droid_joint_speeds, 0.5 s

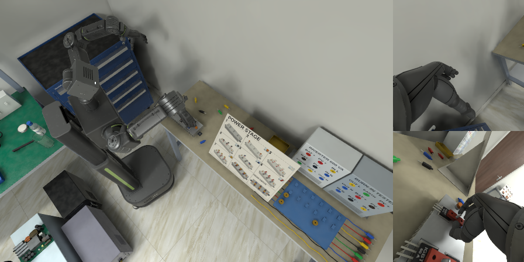R joints 118 11 -145 109 94 -80 164, 458 -189 47, 0 -12 -99, 16 -98 12, 9, tips 15 24 90, 14 55 92, 6 36 58, -8 34 51, -19 33 46. L joints 147 78 -117 119 90 -81 40, 448 331 312, 0 0 -100, -100 0 0, 81, tips 13 10 103, 18 -89 104, 3 -90 105, -11 -90 102, -24 -88 86. Torso joints 674. Base. Camera 173 -798 1211, 22 42 -88, 82 -56 -7

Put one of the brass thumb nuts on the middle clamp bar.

[0.22, 0.03, 0.03, 0.10, 0.13, -0.04, -0.08, 0.89, 0.000, 0.000, 0.000, 0.001, -0.002, 0.000, -0.002, 0.002, 0.007, 0.000, 0.000, 0.006, 0.000, 0.001, 0.005, 0.00, 0.00, 0.00, 0.00, 0.00, 0.00, 0.00, 0.00, 0.000, 0.000, 0.000, 0.000, 0.000, 0.000, 0.000, 0.000, 0.000, 0.000, 0.000, 0.000, 0.000, 0.000, 0.000, -0.001, 0.000, 0.000, 0.000]
